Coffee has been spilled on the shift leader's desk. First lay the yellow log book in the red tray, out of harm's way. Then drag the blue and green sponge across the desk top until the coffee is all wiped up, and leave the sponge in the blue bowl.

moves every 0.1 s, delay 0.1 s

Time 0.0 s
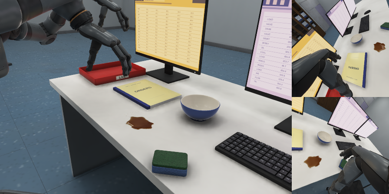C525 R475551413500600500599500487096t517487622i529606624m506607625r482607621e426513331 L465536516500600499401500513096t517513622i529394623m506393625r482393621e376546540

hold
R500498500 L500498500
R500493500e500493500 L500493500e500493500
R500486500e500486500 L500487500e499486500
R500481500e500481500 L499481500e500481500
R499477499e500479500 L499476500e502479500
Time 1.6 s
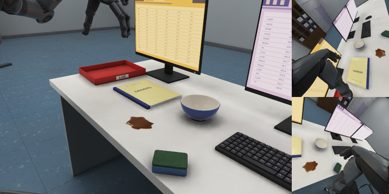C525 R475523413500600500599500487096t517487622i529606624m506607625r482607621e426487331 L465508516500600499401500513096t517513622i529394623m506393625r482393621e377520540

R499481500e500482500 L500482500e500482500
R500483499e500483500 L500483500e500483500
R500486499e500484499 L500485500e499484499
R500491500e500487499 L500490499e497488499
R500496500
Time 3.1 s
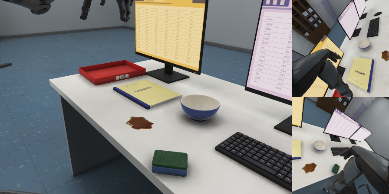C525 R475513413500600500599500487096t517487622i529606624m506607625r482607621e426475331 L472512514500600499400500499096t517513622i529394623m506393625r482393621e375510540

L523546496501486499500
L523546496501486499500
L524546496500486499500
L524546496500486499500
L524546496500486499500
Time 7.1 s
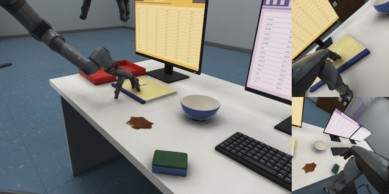C525 R475513413500600500599500487096t517487622i529606624m506607625r482607621e426475331 L478608497504600503422505438096t517513622i529393623m506386622r482393621e380539522

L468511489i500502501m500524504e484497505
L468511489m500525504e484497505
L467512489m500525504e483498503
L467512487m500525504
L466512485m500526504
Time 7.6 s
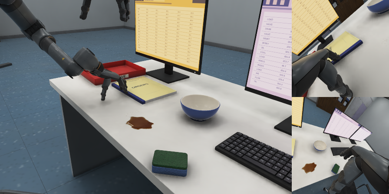C525 R475513413500600500599500487096t517487622i529606623m506607625r482607621e426475331 L463609491503600503421504438096t518512622i529395624m506399625r482393621e371538524

L471504483497500503500i500499499m500498500
L469505479m500494499
L468506477498500503500m500492499
L468505476m500496500e487502497
L469504476t499501500m500498500
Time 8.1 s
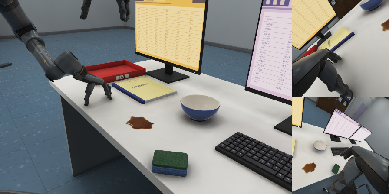C525 R475513413500600500599500487096t517487622i529606624m506607625r482607621e426475331 L447609480502600501421502438096t517512622i529398625m506395625r482393621e361539523

L471503477499501502500m500501501
L475501481
L481498486i501495498
L491491492m500504501
L499484498
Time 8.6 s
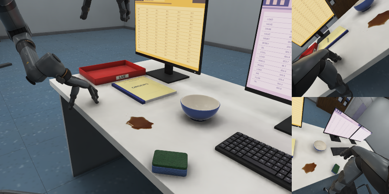C525 R475513413500600500599500487096t517487622i529606623m506607625r482607621e426475331 L435609470501600501421501439096t517513622i529398625m506393625r482393621e355541520

L502483502i500496498m500500499
L502487502m500499499
L501493500
Lm500499500
hold
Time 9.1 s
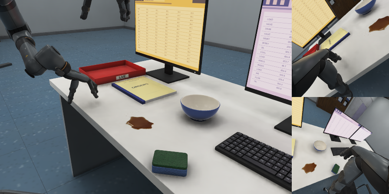C525 R475513413500600500599500487096t517487622i529606624m506607625r482607621e426475331 L435602471500600500421500439096t517513622i529398625m506394624r482393621e355539521

L500500500
L501499501
L506497505e506496505
L514494510
L525489517
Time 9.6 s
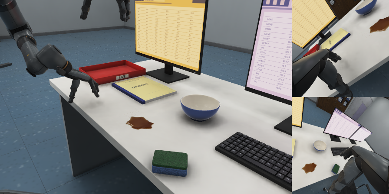C525 R475513413500600500599500487096t517487622i529606624m506607625r482607621e426475331 L437601472500600500421500439096t517513622i529398625m506393625r482393621e356539522

L533486523
L539486528499500501500
L542489530
L543493532499500501500e524493508
L544497532499500502500e526493506
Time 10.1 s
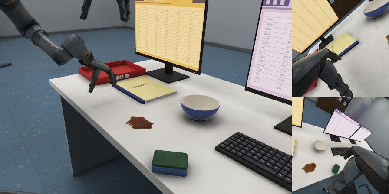C525 R475513413500600500599500487096t517487622i529606624m506607625r482607621e426475331 L457595486499600499421498439096t517513622i529398625m506393625r482393621e365536526

L544498532499500502500e527495503
L544498532498500502500e527496501
L544499532498500502500e528496500
L544498532499500502500
L544499532499500502500
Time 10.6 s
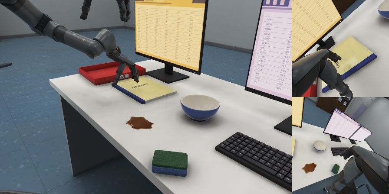C525 R475513413500600500599500487096t517487622i529606624m506607625r482607621e426475331 L482595504493600495421492440096t517513622i529398625m506393625r482393621e380533527

L544499532499500501500
L542501531499500501500
L539503530499500501500
L536506528
L532508524
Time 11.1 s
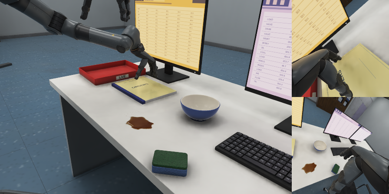C525 R475513413500600500599500487096t517487622i529606623m506607625r482607621e426475331 L505596521490599492421487440096t517513622i529398625m506393625r482393621e399531522

L523507517
L514505510
L506503505
hold
hold
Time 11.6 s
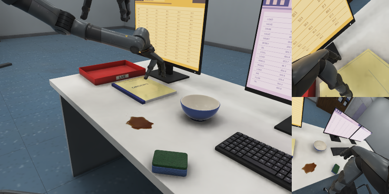C525 R475513413500600500599500487096t517487622i529606623m506607625r482607621e426475331 L514599528490599493421488440096t517513622i529398625m506393625r482393621e410530516

hold
L500500500
L500502500
L500505499500499500500
L500510498500498500500
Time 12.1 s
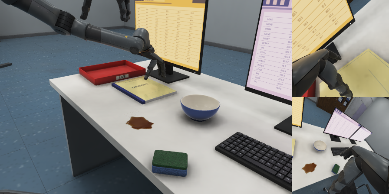C525 R475513413500600500599500487096t517487622i529606623m506607625r482607621e426475331 L514600528490599493421488440096t517513622i529398625m506393625r482393621e410530516

L500515497500497500500
L499517495500497500500
L495515493500497500500
L490510491
L484505487e484504509
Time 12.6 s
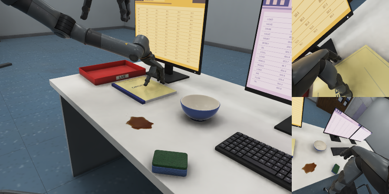C525 R475513413500600500599500487096t517487622i529606623m506607625r482607621e426475331 L513607525490599492424488436096t517513622i529398625m506393625r482393621e411533512

L479501484e479503513
L473501480
L471501478i500497499
L470501477
L470501477
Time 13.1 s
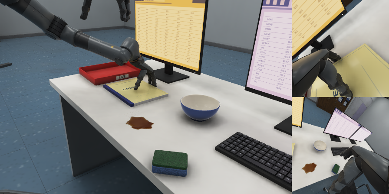C525 R475513413500600500599500487096t517487622i529606624m506607625r482607621e426475331 L500608515491599493424488436096t517513622i529395624m506393625r482392621e399536518

L470501477i500498499
L469501477i500501500r500503501
L469501477
L470501477e481501504
L471501477e482501503
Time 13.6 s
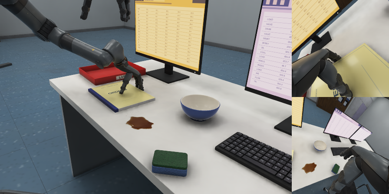C525 R475513413500600500599500487096t517487622i529606624m506607625r482607621e426475331 L484607503491599492424489436096t517513622i529396624m506393625r482393621e386539521

L471501478i500497499e482502502
L471501478e482503501
L471501478r500502501e483503500
L471500478500499501500r500503501e484503499
L472500478
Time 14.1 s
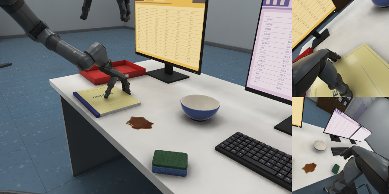C525 R475513413500600500599500487096t517487622i529606624m506607625r482607621e426475331 L468607491491599492425488435096t517513622i529393623m506393625r482392621e376540522

L472501478i500501500
L473500480
L476499482500500500500
L482497486500501499500r500502500
L490492492501503498500i500497499
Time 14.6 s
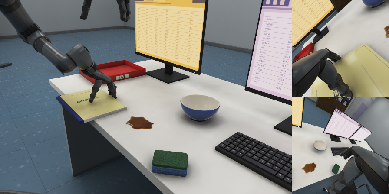C525 R475513413500600500599500487096t517487622i529606624m506607625r482607621e426475331 L454607480491599493425489435096t517513622i529397624m506393625r482394622e367541521

L496488497503504497500r500499500
L499489499503504497500i500496498
L501492500502503498500i500498499r500498500
hold
L500499500
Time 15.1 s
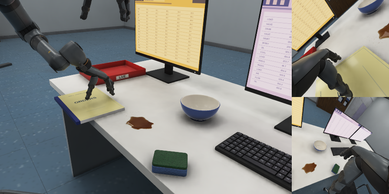C525 R475513413500600500599500487096t517487622i529606623m506607625r482607621e426475331 L452602479496600497421495439096t517513622i529397624m506393625r482393621e365540523

hold
hold
L499499499502503501500t500494502i500504500m500506500r500505500e504496504
L497497497504508503500t500489502i499509500m500511500r501511500
L495494495508514505500t500489502i499510500m500512500r501511500
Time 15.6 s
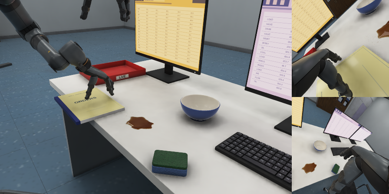C525 R475513413500600500599500487096t517487622i529606624m506607625r482607621e426475331 L452601479494600499419495442096t517511623i528401626m506396625r482396622e365539523

L492493494512519508500t500489500m500512500r501510499
L490492492514523509500t500490500i499507499m500512500r501511500
L489492491514525510500t500490500i499509500m500512500r501511500
L488493490514525510500t500488500i499510500m500512500r501512500e519490507
L487495490515524510500t500489500i499509500m500505500r500506500
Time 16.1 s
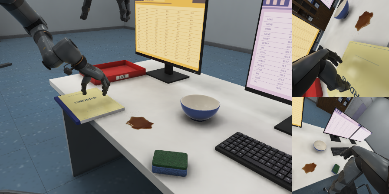C525 R475513413500600500599500487096t517487622i529606624m506607625r482607621e426475331 L446597475485595527403491478062t517494624i527415625m506415625r484414621e373535527

L487497490515524511500t500497500i500504500m500505500r500505500
L486498490515524511500t500498500i500503500r500503500
L485499490514524510500t500501500m500501500
L485500489514524510500t500493499i500505499m500502499
L484500489515524511500t500498500i500500499m500501500
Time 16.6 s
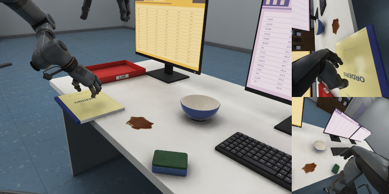C525 R475513413500600500599500487096t517487622i529606624m506607625r482607621e426475331 L439595471489580559406473519048t517487624i526422625m506421625r485421621e382532527

L483500489515524511500t500495500i500502500m500502500
L481500488515524511500t500501500i500498500m500500501e515503493
L479501487516524511500e515506491
L477502486516523510500m500499500e513509488
L476503486516523510500
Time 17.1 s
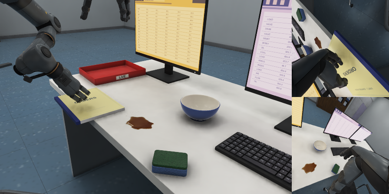C525 R475513413500600500599500487096t517487622i529606623m506607625r482607621e426475331 L429595465509558581430446547045t517484624i526423624m506422625r485421621e389535524

L475503486516523511500
L475503486516523511500
L477504487516523511500
L480506488516523511500
L484511492516523512500
